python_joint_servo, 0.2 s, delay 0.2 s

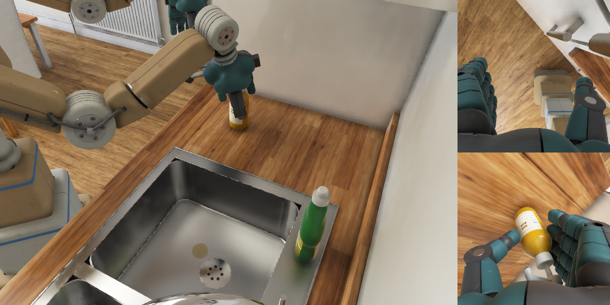R joints 47 8 73 -158 98 116, 697 -130 254, 29 23 -93, 14 95 28, 49, tips 0 -39 180, 43 36 184, 14 35 184, -14 36 184, -43 35 184. L joints 54 16 65 18 -117 100, 654 243 277, 0 0 -100, 0 -100 0, 156, tips 0 97 180, 43 -93 183, 14 -93 183, -14 -93 183, -43 -93 183. Torso joints 598. Camera 426 -864 812, 23 68 -70, 95 -31 0
right.servo_j([0.828, 0.148, 1.280, -2.754, 1.712, 2.028])
right.gripper.move(0.049)
right.move_thumb(0.000, -0.039, 0.180)
right.move_index(0.043, 0.036, 0.184)
right.move_middle(0.014, 0.035, 0.184)
right.move_ring(-0.014, 0.036, 0.184)
right.move_little(-0.043, 0.035, 0.184)
left.servo_j([0.947, 0.276, 1.137, 0.321, -2.043, 1.744])
left.gripper.move(0.156)
left.move_thumb(0.000, 0.097, 0.180)
left.move_index(0.043, -0.093, 0.183)
left.move_middle(0.014, -0.093, 0.183)
left.move_ring(-0.014, -0.093, 0.183)
left.move_little(-0.043, -0.093, 0.183)
torso.move(0.598)

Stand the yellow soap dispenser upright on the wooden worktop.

right.servo_j([0.818, 0.148, 1.279, -2.754, 1.696, 2.025])
right.gripper.move(0.034)
right.move_thumb(0.000, -0.022, 0.176)
right.move_index(0.043, 0.028, 0.182)
right.move_middle(0.014, 0.028, 0.182)
right.move_ring(-0.014, 0.028, 0.182)
right.move_little(-0.043, 0.028, 0.182)
left.servo_j([0.948, 0.276, 1.133, 0.320, -2.042, 1.744])
